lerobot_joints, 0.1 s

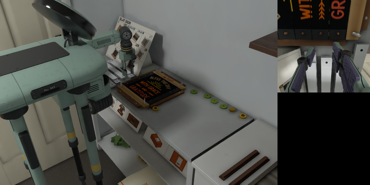R joints -97 105 72 115 68 99 68, 556 240 68, 0 -1 -100, -100 0 0, 41. Torso joints 571. Base. Camera -186 -972 848, 46 70 -55, 81 -58 -5
{"j1.pos": -96.9, "j2.pos": 105.0, "j3.pos": 72.0, "j4.pos": 115.2, "j5.pos": 68.0, "j6.pos": 99.4, "j7.pos": 67.7, "grip.pos": 34, "t1.pos": 570.6, "forward.pos": 0.0, "left.pos": 0.0, "turn_left.pos": 0.0}

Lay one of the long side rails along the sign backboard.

{"j1.pos": -96.5, "j2.pos": 104.4, "j3.pos": 74.1, "j4.pos": 107.3, "j5.pos": 71.3, "j6.pos": 100.5, "j7.pos": 75.7, "grip.pos": 34, "t1.pos": 569.3, "forward.pos": 0.0, "left.pos": 0.0, "turn_left.pos": 0.0}
